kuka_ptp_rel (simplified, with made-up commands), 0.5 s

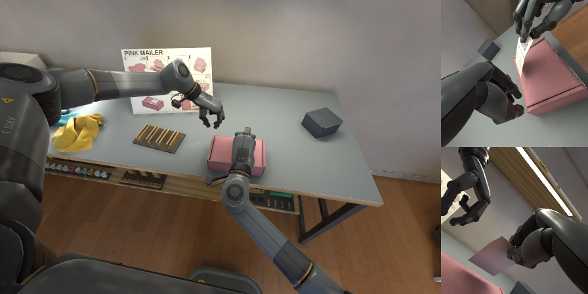R joints 7 12 -50 98 -84 -58 87, 551 5 159, 86 -13 -49, 50 2 87, 0, tips 16 39 123, 24 51 125, 6 52 123, -14 43 56. L joints 82 58 -100 71 -35 49 103, 624 135 135, 2 1 -100, -20 98 0, 11, tips 17 -33 124, 25 -61 125, 6 -61 125, -13 -40 66. Torso joints 639. Base. Head 10 50. Camera 126 13 609, 63 11 -77, 17 -98 0

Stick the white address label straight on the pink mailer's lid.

R: PTP_REL {A1 0.69, A2 1.17, A3 -0.90, A4 -3.45, A5 -4.66, A6 -1.73, A7 7.21}
L: PTP_REL {A1 0.40, A2 -1.37, A3 -0.25, A4 0.29, A5 -0.48, A6 -1.17, A7 1.46}
